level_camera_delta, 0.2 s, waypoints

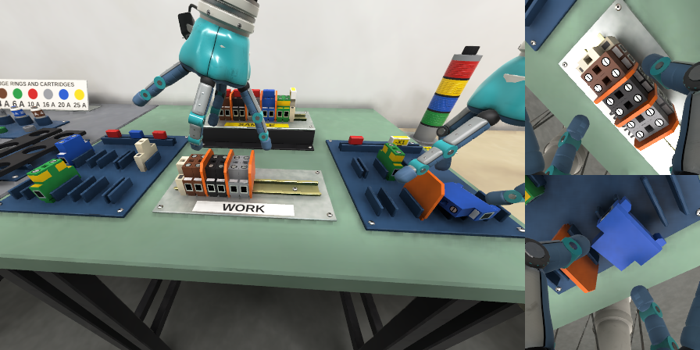R 254 140 189, -1 100 0, 14 1 -99, 50, tips 0 -32 123, 96 0 109, 0 32 123, -95 0 110. L -82 110 265, -33 94 3, 6 -1 100, 63, tips 0 38 123, 93 0 111, 0 -38 123, -91 0 113. Base. Head 7 36. Camera 207, 0 59 81, 100 0 0

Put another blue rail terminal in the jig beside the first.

R499505499500499499501t500500500i500500500m500500500r498500499 L453495511499500498492t500496500i503500497m500505500r495500496 B500500500
